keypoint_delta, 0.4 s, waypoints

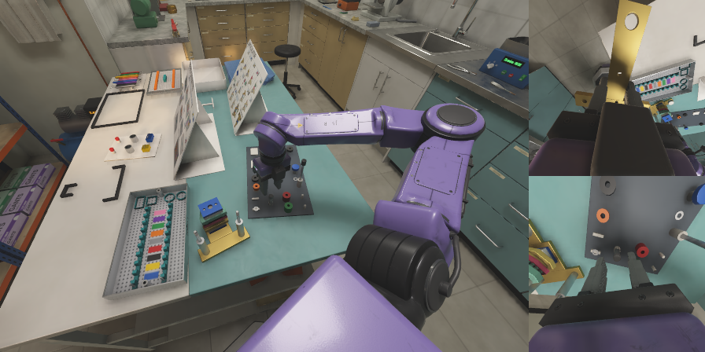R 19 507 400, -1 100 0, 87 1 50, 39. L -547 284 78, 0 100 0, 33 0 94, 34. Base. Head -40 49. Camera 600, 0 75 66, 100 0 0

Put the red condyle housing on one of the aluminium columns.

R553519515502500501502499501 L500499499498500493503500509 B500500500 E500500
